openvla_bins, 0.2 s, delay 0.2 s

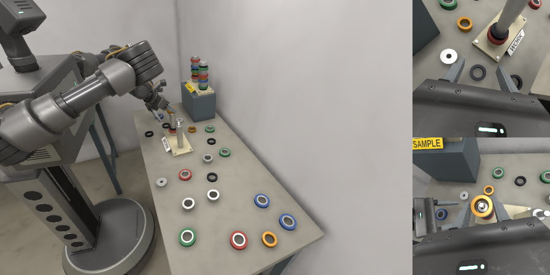R -177 -147 972, 51 27 82, 67 47 -57, 47. L -239 -119 1116, 53 84 8, -65 46 -61, 72. Base. Camera 667, 1 -78 -62

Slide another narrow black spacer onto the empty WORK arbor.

128 132 131 128 128 128 87 127 138 136 128 128 128 150 128 128 128
